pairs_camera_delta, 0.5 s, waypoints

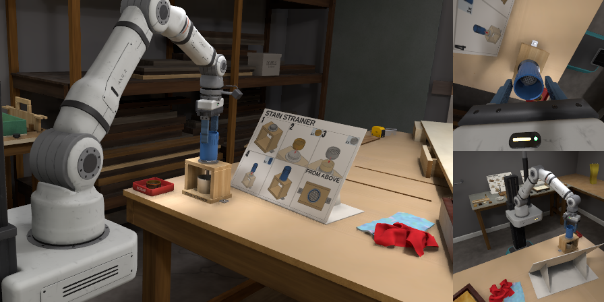R -54 -44 1524, -6 97 23, -32 20 -93, 69. Camera 506, 5 -97 -23

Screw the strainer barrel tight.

position x=+0 y=+0 z=-1 rotation rx=+2.8 ry=-52.9 rz=-13.0 grip=-40
